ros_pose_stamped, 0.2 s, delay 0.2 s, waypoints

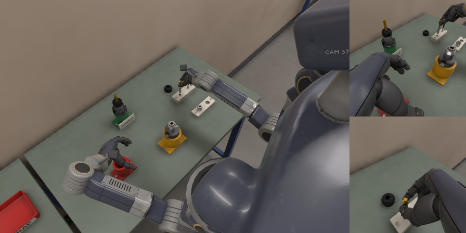R 589 -228 109, 49 30 -82, 53 -85 1, 0, tips 15 36 123, 17 58 125, 7 44 64, -10 41 57, -22 41 51. L 443 194 183, -28 -50 -82, -87 50 -1, 81, tips 15 1 124, 23 -95 126, 6 -94 126, -10 -41 66, -22 -39 59. Base. Camera 56 350 962, 40 -40 -82, -72 -69 -1
right_pose: {position: {x: 0.5891, y: -0.2282, z: 0.1090}, orientation: {x: -0.917, y: -0.263, z: -0.291, w: 0.080}}
right_gripper: {position: 0.0000}
right_thumb: {thumb_x: 0.0151, thumb_y: 0.0365, thumb_z: 0.1233}
right_index: {index_x: 0.0169, index_y: 0.0577, index_z: 0.1248}
right_middle: {middle_x: 0.0067, middle_y: 0.0439, middle_z: 0.0637}
right_ring: {ring_x: -0.0101, ring_y: 0.0415, ring_z: 0.0569}
right_little: {little_x: -0.0215, little_y: 0.0408, little_z: 0.0514}
left_pose: {position: {x: 0.4433, y: 0.1939, z: 0.1827}, orientation: {x: 0.477, y: -0.827, z: 0.153, w: 0.257}}
left_gripper: {position: 0.0807}
left_thumb: {thumb_x: 0.0145, thumb_y: 0.0013, thumb_z: 0.1244}
left_index: {index_x: 0.0235, index_y: -0.0946, index_z: 0.1256}
left_middle: {middle_x: 0.0057, middle_y: -0.0943, middle_z: 0.1256}
left_ring: {ring_x: -0.0098, ring_y: -0.0406, ring_z: 0.0660}
left_little: {little_x: -0.0217, little_y: -0.0395, little_z: 0.0593}
base: {forward: 0.0000, left: 0.0000, turn_left: 0.000}

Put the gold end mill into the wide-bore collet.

right_pose: {position: {x: 0.5685, y: -0.1925, z: 0.1790}, orientation: {x: -0.899, y: -0.318, z: -0.285, w: 0.097}}
right_gripper: {position: 0.0005}
right_thumb: {thumb_x: 0.0171, thumb_y: 0.0511, thumb_z: 0.1180}
right_index: {index_x: 0.0184, index_y: 0.0441, index_z: 0.1194}
right_middle: {middle_x: 0.0066, middle_y: 0.0450, middle_z: 0.0631}
right_ring: {ring_x: -0.0104, ring_y: 0.0428, ring_z: 0.0554}
right_little: {little_x: -0.0212, little_y: 0.0408, little_z: 0.0512}
left_pose: {position: {x: 0.4439, y: 0.1941, z: 0.1819}, orientation: {x: 0.478, y: -0.826, z: 0.152, w: 0.256}}
left_gripper: {position: 0.0806}
left_thumb: {thumb_x: 0.0146, thumb_y: 0.0011, thumb_z: 0.1244}
left_index: {index_x: 0.0234, index_y: -0.0951, index_z: 0.1255}
left_middle: {middle_x: 0.0057, middle_y: -0.0945, middle_z: 0.1256}
left_ring: {ring_x: -0.0098, ring_y: -0.0406, ring_z: 0.0662}
left_little: {little_x: -0.0216, little_y: -0.0395, little_z: 0.0594}
base: {forward: -0.0004, left: 0.0002, turn_left: 0.000}
